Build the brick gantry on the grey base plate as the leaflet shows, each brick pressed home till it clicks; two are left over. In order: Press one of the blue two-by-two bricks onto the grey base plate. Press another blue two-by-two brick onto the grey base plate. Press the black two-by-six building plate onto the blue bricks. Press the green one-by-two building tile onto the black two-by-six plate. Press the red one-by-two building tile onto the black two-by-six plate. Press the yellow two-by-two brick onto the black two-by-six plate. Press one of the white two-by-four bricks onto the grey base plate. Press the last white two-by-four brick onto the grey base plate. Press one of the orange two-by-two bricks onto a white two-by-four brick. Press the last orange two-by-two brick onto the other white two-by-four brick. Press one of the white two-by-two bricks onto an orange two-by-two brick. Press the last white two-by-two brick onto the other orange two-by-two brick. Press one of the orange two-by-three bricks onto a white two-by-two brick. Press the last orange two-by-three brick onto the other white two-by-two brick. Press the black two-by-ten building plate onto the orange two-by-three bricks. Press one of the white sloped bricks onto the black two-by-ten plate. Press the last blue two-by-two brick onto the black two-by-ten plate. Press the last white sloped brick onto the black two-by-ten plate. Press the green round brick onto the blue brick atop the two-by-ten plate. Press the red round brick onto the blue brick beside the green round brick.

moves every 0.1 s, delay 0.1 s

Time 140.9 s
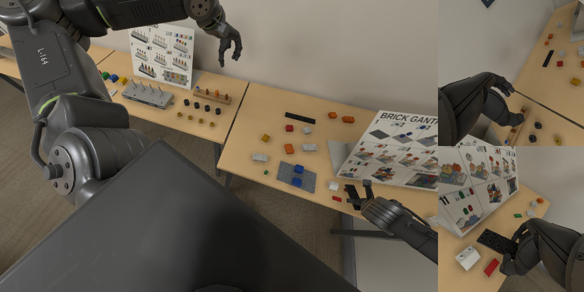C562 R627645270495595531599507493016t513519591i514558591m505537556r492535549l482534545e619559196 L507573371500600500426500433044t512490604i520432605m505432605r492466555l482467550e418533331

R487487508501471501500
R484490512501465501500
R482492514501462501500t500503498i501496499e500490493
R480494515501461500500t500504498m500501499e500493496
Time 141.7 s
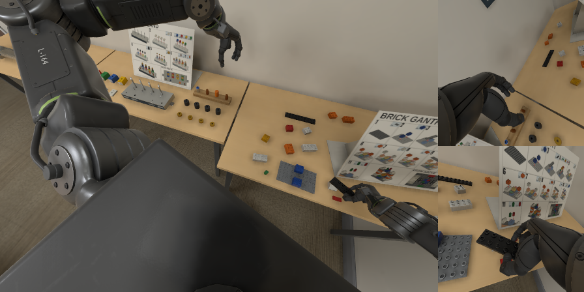C562 R615640279472594518573509568017t513519591i515558592m505538554r492536548l482535544e619555193 L507573371500600500426500433044t512490604i520432605m505432605r492466555l482467550e418533331

R479498516500461501500e503493521
R479498516500462501500e503491527
R480498516501463501500e503489533
R481499517501463500500e501502528
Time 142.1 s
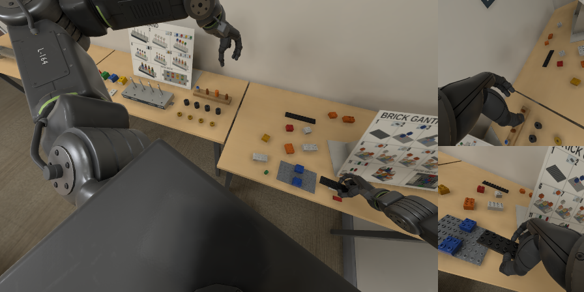C562 R608640283466594503537510592016t514519591i515558592m505538553r492536547l482535543e620552200 L507573371500600500426500433044t512490604i520432605m505432605r492466555l482467550e418533331

R481500517501463500500e499517521
R478499517501461501500e497526519
R476500517501460502500
R476501516501460502500
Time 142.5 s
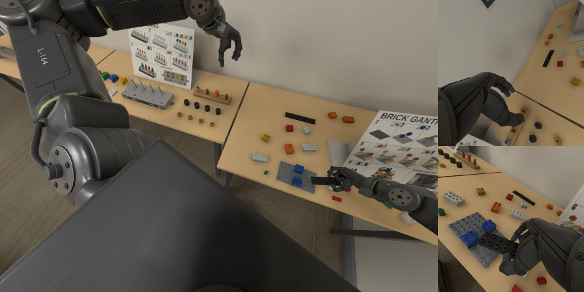C562 R602641289467594489496510599016t514519591i514559592m505538553r492536547l482535543e619558207 L507573371500600500426500433044t512490604i520432605m505432605r492466555l482467550e418533331

R476502516500460501500
R476503516500460501500
R476503516500461500500
R476505516500461500500t499505498e486514549
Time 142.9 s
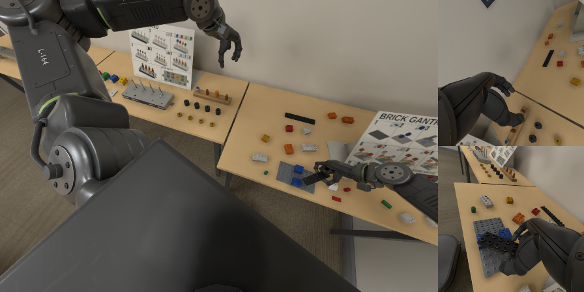C562 R595642293473593477458510590016t514519591i514559592m505538553r492536547l482535543e617565219 L507574371500600500426500433044t512490604i520432605m505432605r492466555l482467550e418533331

R477506515500461500500e483511551
R479508514499462500500
R481510512499464500500
R485512509500470500500e477509542
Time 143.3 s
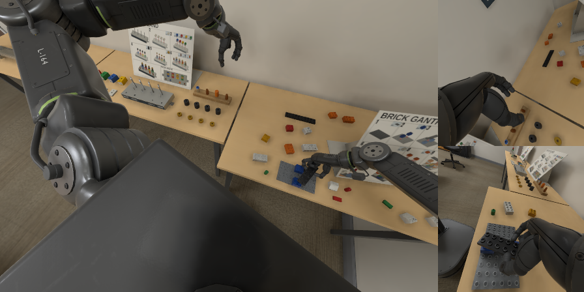C562 R589643298485593467423510563016t514519591i514559592m505538553r492536547l482535543e611568235 L507573371500600500426500433044t512490604i520432605m505432605r492466555l482467550e418533331

R490513505500477500500e479509533
R495512502500485499500
R498511500
R500509499t500504498i501493497
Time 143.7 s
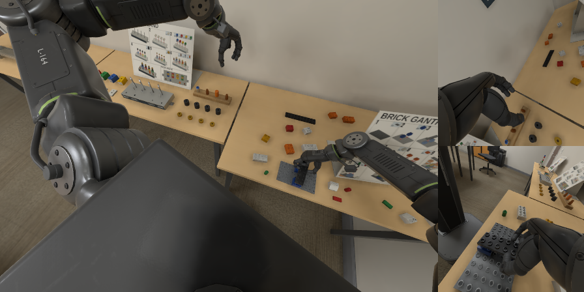C562 R586648300494593464409510541016t514519591i514559592m505538553r492536547l482535543e605571243 L507573371500600500426500433044t512490604i520432605m505432605r492466555l482467550e418533331

R500506499t499502499i500495498
Rt499501499i500496498m500500501
Rm500500502r500499501l500500501
Rt500501499r500499502
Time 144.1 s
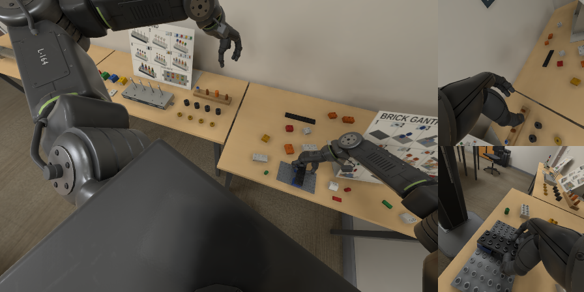C562 R586650300495593464409511541017t513519591i514558591m505538554r492536548l482535543e604573244 L507573371500600500426500433044t512490604i520432605m505432605r492466555l482467550e418533331

Rm500500502l500499502
hold
hold
hold
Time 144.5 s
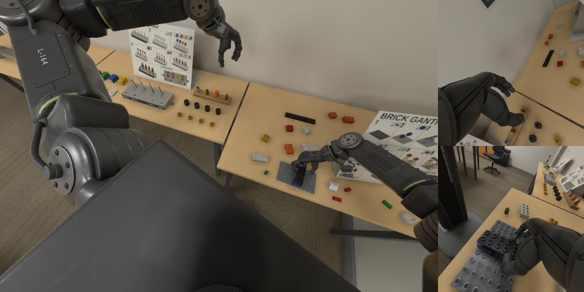C562 R586650300495593464409511541017t514519591i514558591m505538556r492535549l482534545e604572244 L507573371500600500426500433044t512490604i520432605m505432605r492466555l482467550e418533331

hold
hold
R501500498
hold
hold
R500499498
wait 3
